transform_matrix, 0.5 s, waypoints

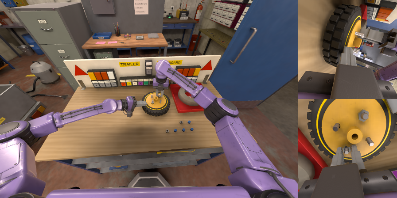R 612 -81 76, 0 0 -100, 12 99 0, 22. L 542 24 67, 38 -85 -36, 15 -33 93, 0. Base. Head -1 48. Camera 127 -1 569, 67 -1 -74, -1 -100 0
right matrix: -0.993 0.122 -0.002 0.612 0.122 0.993 0.000 -0.081 0.003 0.000 -1.000 0.076; gripper: 0.022
left matrix: 0.915 0.147 0.376 0.542 0.404 -0.332 -0.853 0.024 0.000 0.932 -0.363 0.067; gripper: 0.000
base: 0.000 0.000 0.000
head: -0.014 0.839

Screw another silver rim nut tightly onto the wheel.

right matrix: -0.681 -0.732 -0.001 0.610 -0.732 0.681 -0.002 -0.075 0.002 0.000 -1.000 0.075
left matrix: 0.916 0.154 0.370 0.542 0.401 -0.344 -0.849 0.024 -0.003 0.926 -0.377 0.061
